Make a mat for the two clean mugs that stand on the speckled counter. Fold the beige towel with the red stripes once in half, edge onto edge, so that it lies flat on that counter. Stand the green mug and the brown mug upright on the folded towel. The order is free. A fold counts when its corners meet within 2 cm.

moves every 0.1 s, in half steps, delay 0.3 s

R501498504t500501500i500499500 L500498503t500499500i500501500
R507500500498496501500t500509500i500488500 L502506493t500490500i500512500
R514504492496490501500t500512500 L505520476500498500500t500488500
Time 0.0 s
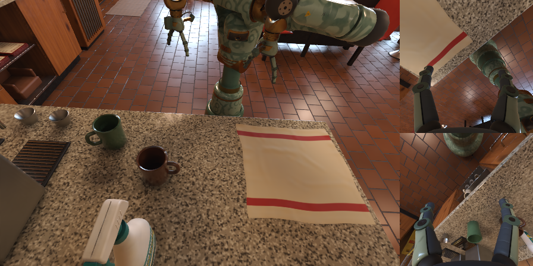C550 R485579408500600500568500426084t500451596i500549597e456544464 L546576371500600500433500574083t500550596i500451597e607546379

R527508483494484502500t500511500i500489500 L509538458500496500500t500489500i500511500
R540512473490476503500t500509499i500490499 L510554443498494501500t500492499i500510499
R549516466487470502500t500507500i500489500 L509568438498492501500t500493500i500511500
R553516463487468502500t500506500i500490500 L510578443500492500500i500511500e491516492
R553518463486466505500t500505500i500495500 L509578451499494498500t500495500i500505500e487514490
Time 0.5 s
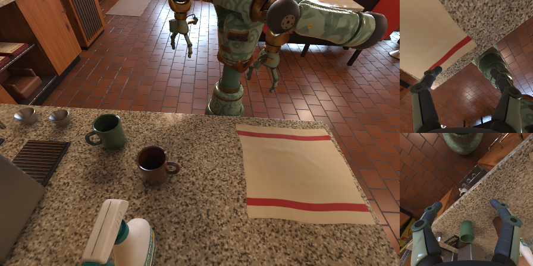C550 R491580404499600495576498435061t500464597i500536597e459545459 L547585361500600500430500572062t500537597i500464597e608549379

R554520462486466505500t500506500i500496500e515508476 L507570465499496498500t500494500i500504500e486512491
R554520462485466504500t500499500i500494499 L504552479498496501500t500502500i500503500
R553520463485466504500t500511499i500476493 L503538490t500493500i500518496
R551522465486466505500t500501500i500500499 L500522497t500499500i500501500
R551524465486466505500t500502499i500501500 Lt500496500
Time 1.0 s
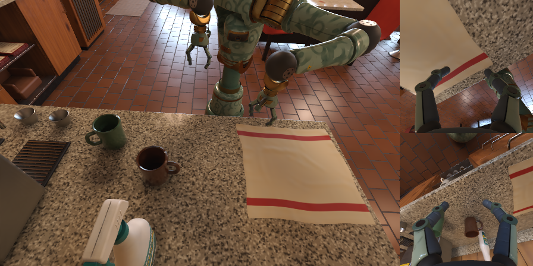C550 R506586392499598482593494464043t500472597i500525597e467547449 L549604349500600500426500568044t500529597i500474597e606553377

R549526466485466504500t500498500i500512503
R547528465487466502500
R543530468487468502500 Li500498500
R543532471485468504500i500502500
R537530475486468505500
